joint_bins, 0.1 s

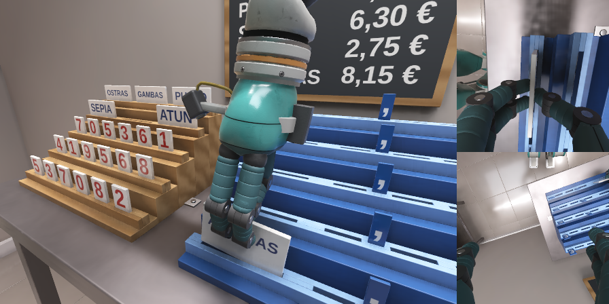R joints 123 53 -66 80 118 -115 -27, 422 -121 417, 0 0 -100, 0 100 0, 126, tips 0 -75 146, 12 74 147, -12 74 147. L joints 114 65 -112 128 -79 65 92, 325 195 72, -9 9 -99, 96 28 -7, 0, tips 0 7 144, 12 -8 146, -12 -8 146. Torso joints 482. Base. Head 45 19. Camera 174 66 220, 67 67 -32, 71 -71 0

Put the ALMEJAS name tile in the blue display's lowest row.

128 128 128 128 128 128 128 255 128 128 128 128 128 128 128 128 128 126 131 128 129 125 124 127 0 128 128 128 128 128 128 128 128 128 128 128 128 128 128 128
